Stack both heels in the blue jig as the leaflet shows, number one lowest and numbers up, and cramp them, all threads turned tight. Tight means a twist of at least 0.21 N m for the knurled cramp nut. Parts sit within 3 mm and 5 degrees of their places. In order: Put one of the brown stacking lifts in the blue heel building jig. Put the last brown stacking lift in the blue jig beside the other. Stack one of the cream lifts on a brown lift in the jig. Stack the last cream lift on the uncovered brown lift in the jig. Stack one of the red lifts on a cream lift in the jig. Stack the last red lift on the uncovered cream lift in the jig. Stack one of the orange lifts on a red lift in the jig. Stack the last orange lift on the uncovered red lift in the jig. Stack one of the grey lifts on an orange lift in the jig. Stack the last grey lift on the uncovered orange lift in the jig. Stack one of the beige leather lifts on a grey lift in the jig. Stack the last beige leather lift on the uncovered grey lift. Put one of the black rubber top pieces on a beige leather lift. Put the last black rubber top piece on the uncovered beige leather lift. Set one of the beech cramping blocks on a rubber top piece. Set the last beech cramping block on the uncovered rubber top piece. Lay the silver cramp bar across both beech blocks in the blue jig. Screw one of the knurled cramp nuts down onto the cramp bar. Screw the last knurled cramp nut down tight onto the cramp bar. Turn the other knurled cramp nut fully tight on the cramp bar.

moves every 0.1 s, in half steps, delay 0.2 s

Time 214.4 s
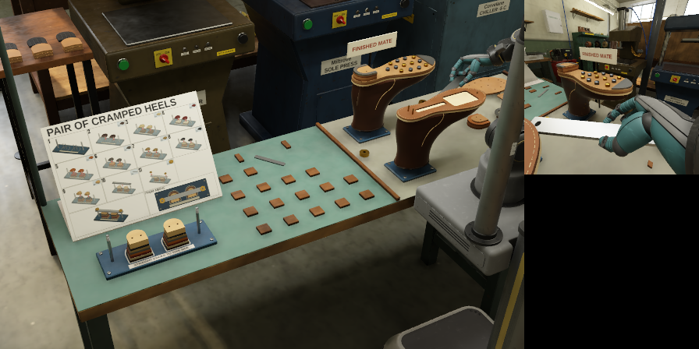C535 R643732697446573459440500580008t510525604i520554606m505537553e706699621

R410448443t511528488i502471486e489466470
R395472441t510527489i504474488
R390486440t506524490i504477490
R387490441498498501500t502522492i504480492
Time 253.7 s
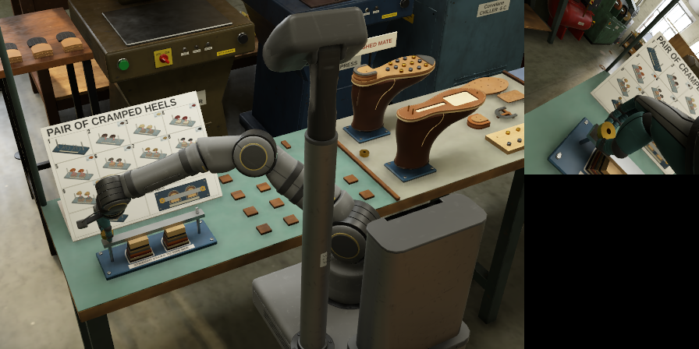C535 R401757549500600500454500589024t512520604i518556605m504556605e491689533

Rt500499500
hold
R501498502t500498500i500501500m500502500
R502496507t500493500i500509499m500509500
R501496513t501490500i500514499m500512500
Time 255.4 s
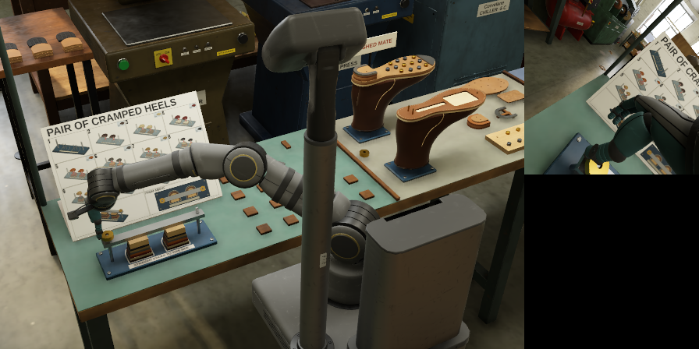C535 R395757558499600499455500589051t524507604i518570605m504571605e487696534

R536502503t487501500e523472514
R530500487t487497500
R521500476t492495500
R512500472t497494500
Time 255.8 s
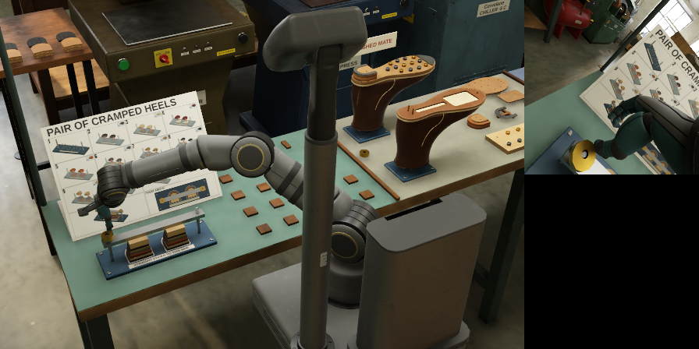C535 R400757559500600500455500589042t512515604i518570605m504571605e492691537

R499498473t503494500
R488498476t505495500
R476500481t506496501
R471500492t507499501
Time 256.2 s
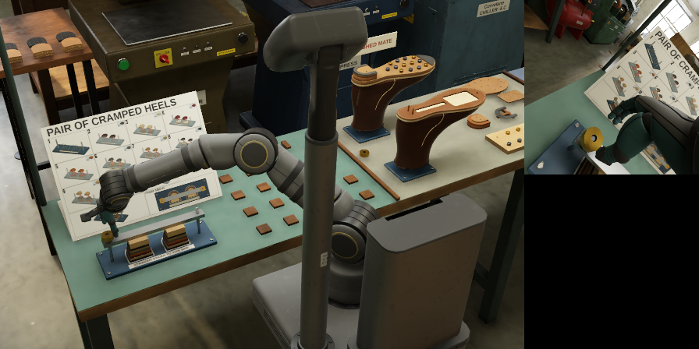C535 R401757554500600500454500589049t508508604i518570605m504571605e492690535

R470500504t508501501
R475498518t508504501
R482500528t506507501
R493500535t503509500
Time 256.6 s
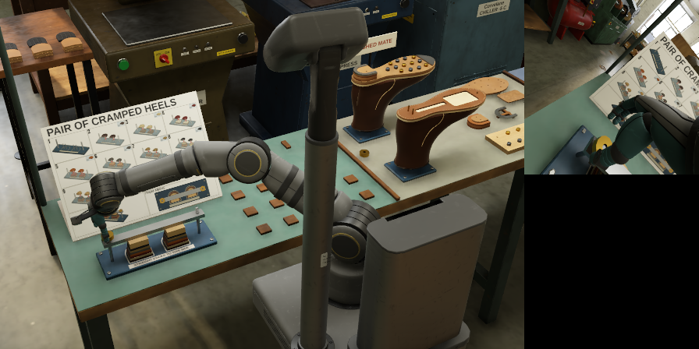C535 R396757553500600500454500589056t514501604i518570605m504571605e488695533

R505500535t500510500
R518500534t497510500
R526498526
R533500517
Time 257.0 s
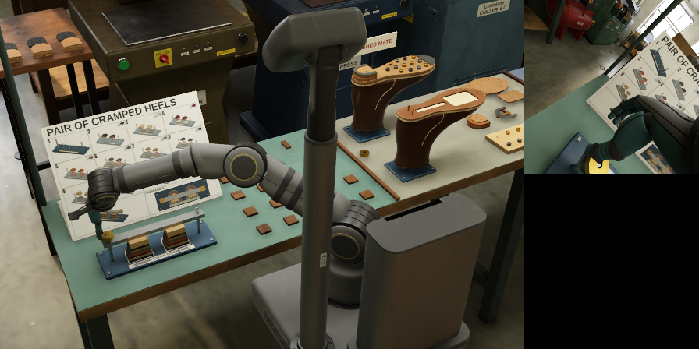C535 R395757558500600499455500589049t524508604i518570605m504571605e488696535

R535500501t491499500
R530500487t489495500
R523500477t488492500
R512500470t490489500
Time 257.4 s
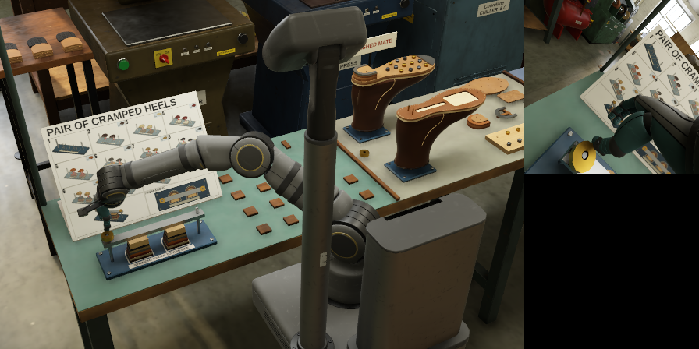C535 R400757560499600500455500589039t516519604i518570605m504571605e491691536

R500500469t494488500
R489500472t499490500
R477500484t502493500
R473500493t504496500
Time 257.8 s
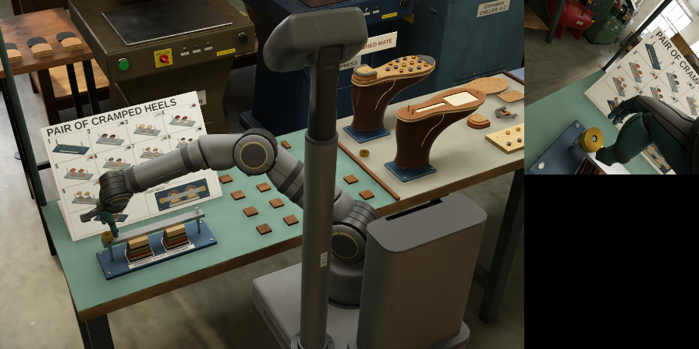C535 R401757554500600500455500589050t505507604i518570605m504571605e491690534

R472500505t505499501
R476498514t507503501
R483500526t508506501
R493500535t506509501
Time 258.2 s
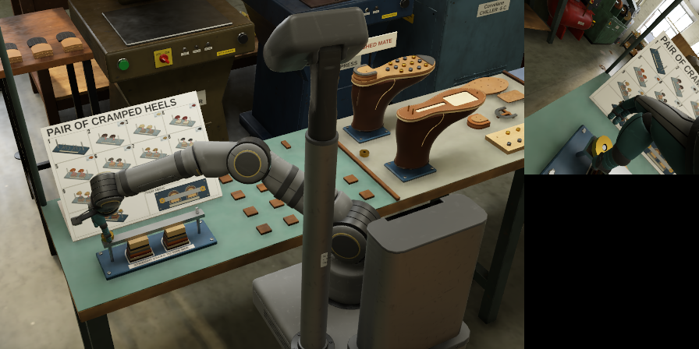C535 R396757553500600499454501589059t509499604i518570605m504571605e488695533

R505500536t503511500
R516500535t498513500
R528500528t495514500
R534500521t490512500
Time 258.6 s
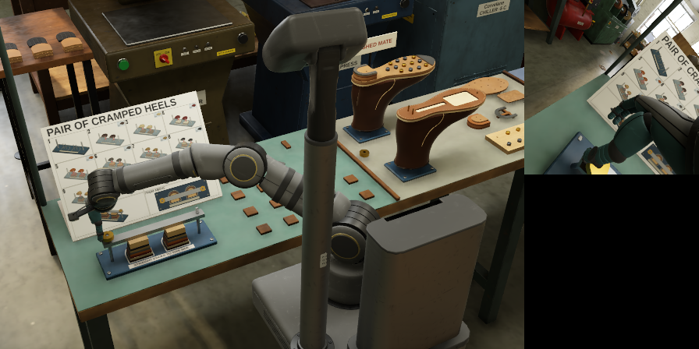C535 R395757557500600499455501589055t524502604i518570605m504571605e487696534

R537500508t486509501e523472514
R536500495t481502501
R525500478t485495501
R512502470t489491500
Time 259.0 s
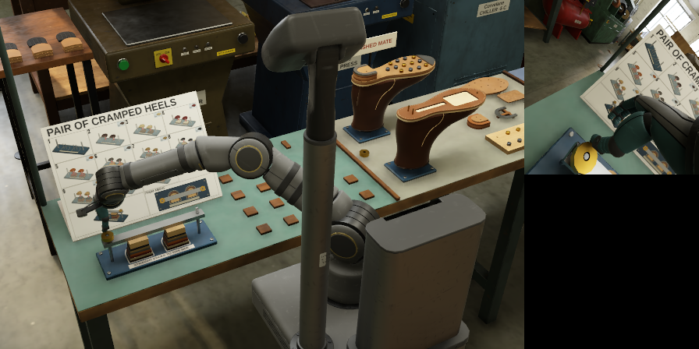C535 R400757560499600500455500589037t517520604i518570605m504571605e491691537

R499500471t493490500
R488500474t497490500
R477500484t501491500
R473500493t504494500
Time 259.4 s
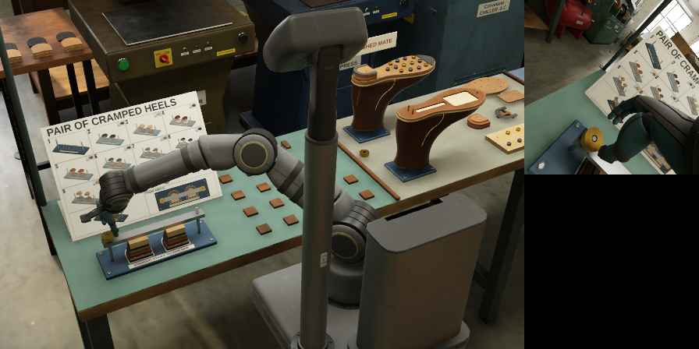C535 R401758554500600500455500589047t504510604i518570605m504571605e491690535

R472498505t507498501
R475498516t509501501
R482498528t511505501
R492500537t509509501
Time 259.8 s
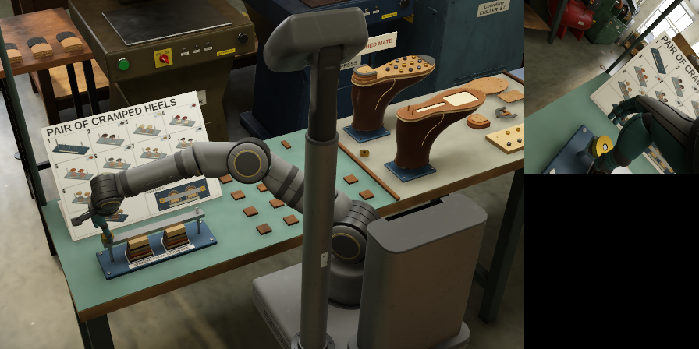C535 R396758553500600499454501589058t507499604i518570605m504571605e488695533

R506500539t504511500
R515500537t499512500
R515498539t496512500
R507498535t490510500
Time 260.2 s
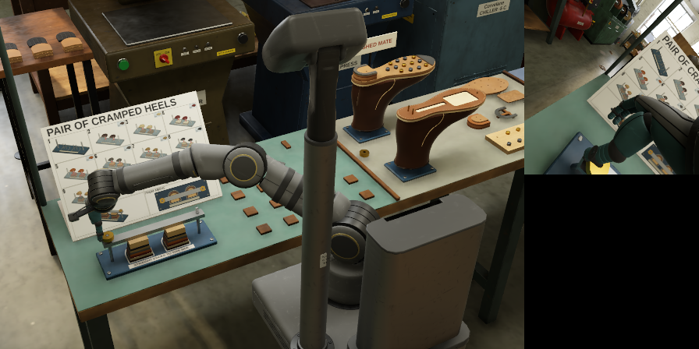C535 R395758558500600499455500589054t524504604i518570605m504571605e487696535

R489498493t488506501
R475500444t492500500
R488500427t497496500
R520500441t498493500
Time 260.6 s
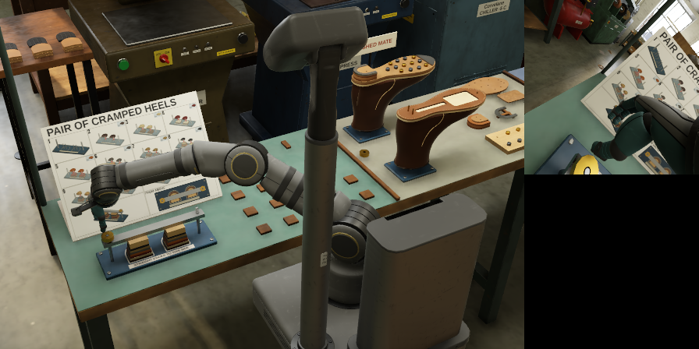C535 R394757558500600500455500589043t514514604i518570605m504571605e486698534

R547500469t500495500
R557504486500500500500
R544504497e527464513
hold
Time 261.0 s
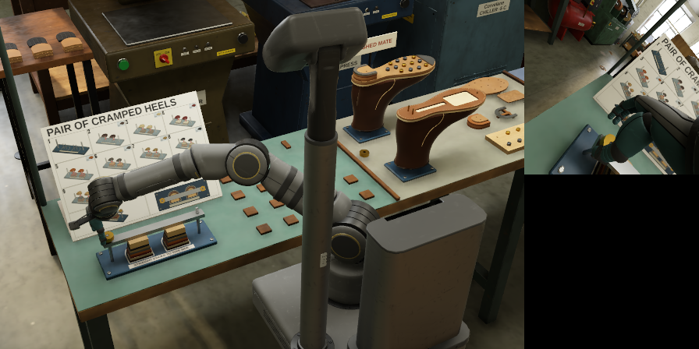C535 R399758550499600500455500589049t513508604i518570605m504571605e490691532

hold
hold
hold
R501496504
R497494510
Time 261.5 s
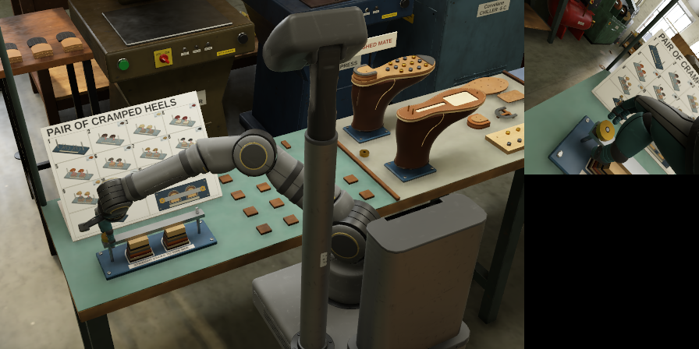C535 R402758549500600500455500589050t513508604i518570605m504571605e492689534

R493494519
R487494526
R480496520
R475496510
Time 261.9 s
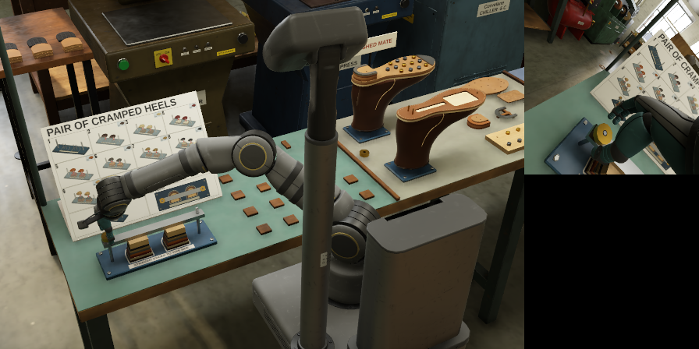C535 R400758552500600500455500589050t513508604i518570605m504571605e491690534

R473498509
R475498518t502505501
R483498526t502507501
R493500533t501509500
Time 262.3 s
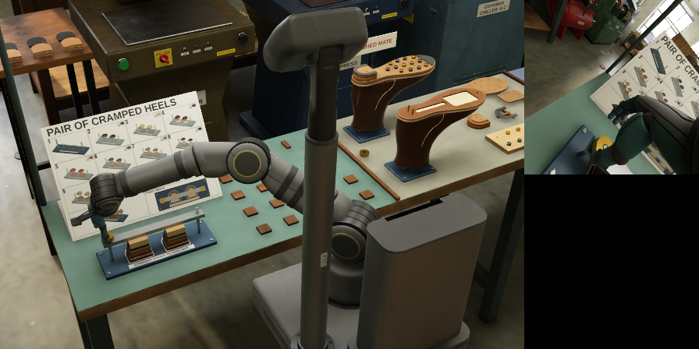C535 R396757553500600500454500589056t513502604i518570605m504571605e487695534

R505500536t499512500
R517500536t496512500
R528500528t492511500
R535500517t488509500
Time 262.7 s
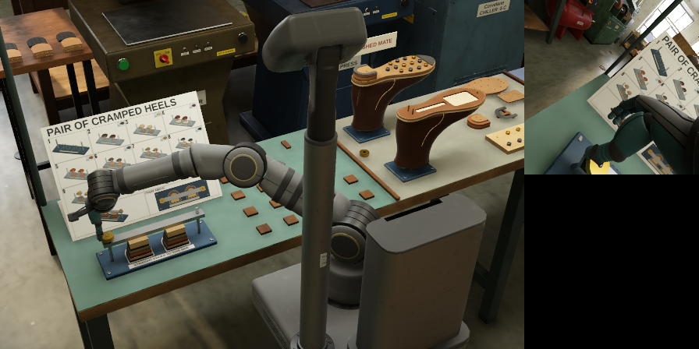C535 R395757558500600499455500589051t524506604i518570605m504571605e487696535

R536500503t485502500
R531500485t488497500
R519500476t493494500
R510500472t498493500
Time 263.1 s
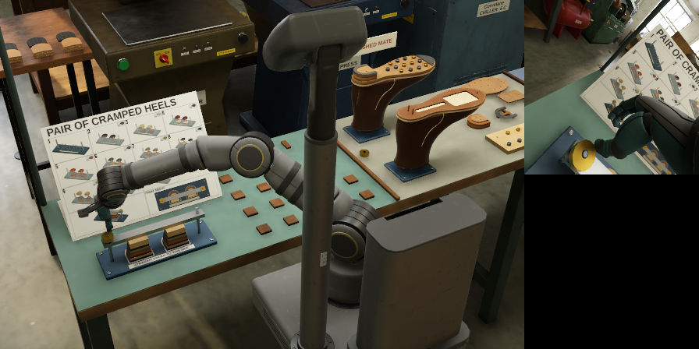C535 R400758559500600500455500589041t511516604i518570605m504571605e491691536

R497500472t501492500
R488500476t503493500
R478500482t505494501
R472498488t507496501
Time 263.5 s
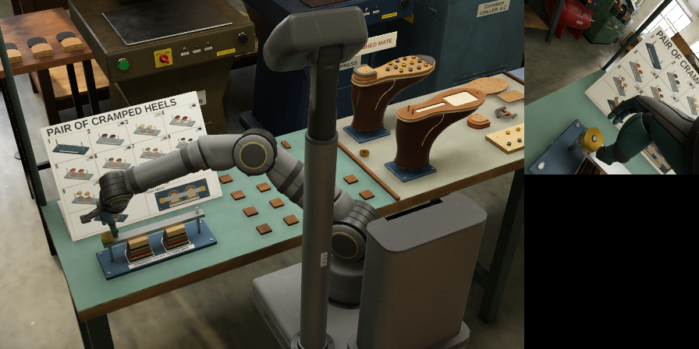C535 R401758555500600500455500589049t506509604i518570605m504571605e491690535

R470498503t509499501
R473498516t509503501
R483500526t507506500
R493500533t504508500
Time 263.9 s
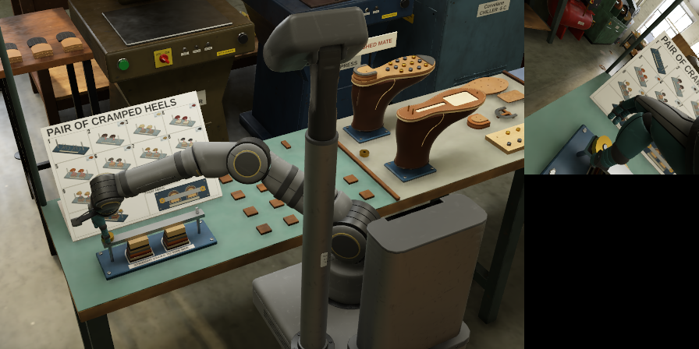C535 R396758553500600500454500589057t513500604i518570605m504571605e487695533

R505500535t501510500
R514500535t497510500
R513498537t496509500
R506498533t493508500
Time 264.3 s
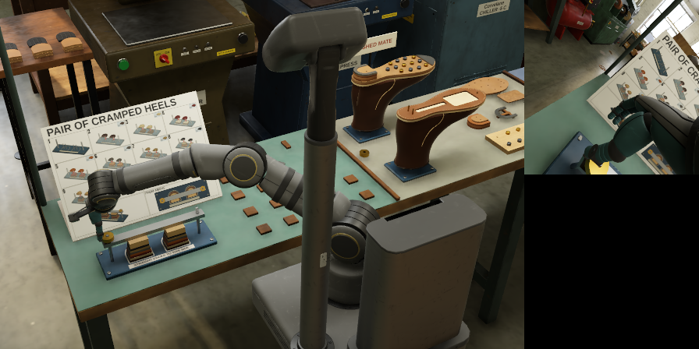C535 R395758558500600500455500589053t524505604i518570605m504571605e487696535

R488498491t490503501
R474498443t492499500
R488500427t495496500
R518500441e511474490
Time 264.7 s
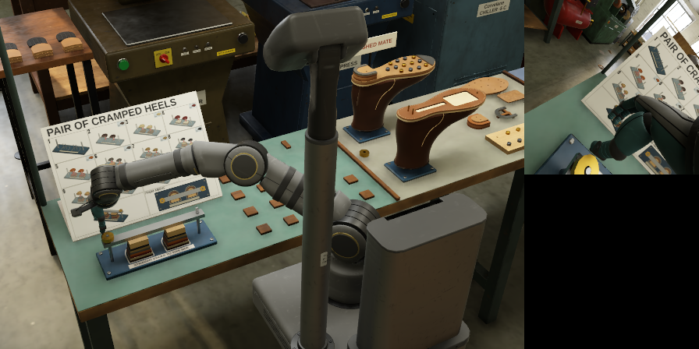C535 R394758557500600500455500589044t515513604i518570605m504571605e486698534

R547500469
R557502486
R545504495
hold
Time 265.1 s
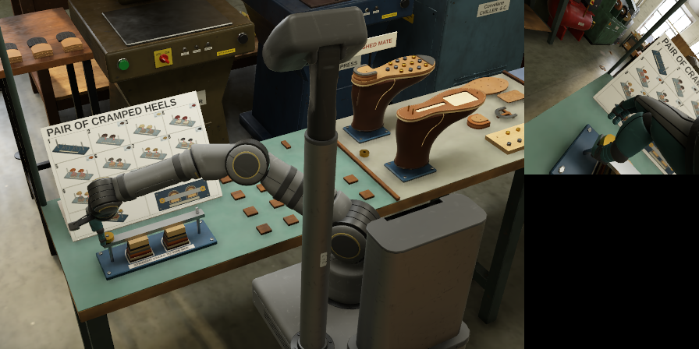C535 R399758549500600500455500589049t513509604i518570605m504571605e490691533

hold
hold
hold
R501480502t500502500i500498500m500499500
R507462506t500508500i500495500m500498500
